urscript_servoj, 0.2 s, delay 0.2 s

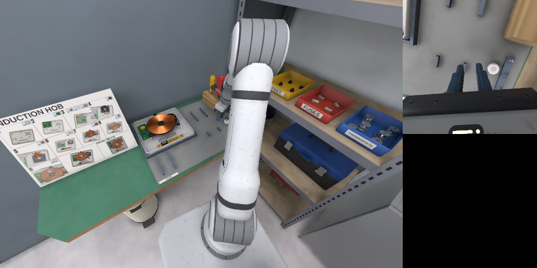R joints 31 26 109 15 41 -69, 524 -232 81, 17 10 -98, 46 -89 -1, 21. Torso joints 419. Base. Camera -5 117 648, 60 -27 -75, -41 -91 0
servoj([0.5363, 0.4459, 1.9050, 0.2581, 0.7120, -1.2036])
rq_move(205)
set_torso([0.419])
set_base([0.000, 0.000, 0.0000])

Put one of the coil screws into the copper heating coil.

servoj([0.6176, 0.4972, 1.8060, 0.0477, 0.8166, -0.8744])
set_base([0.000, 0.000, 0.0001])
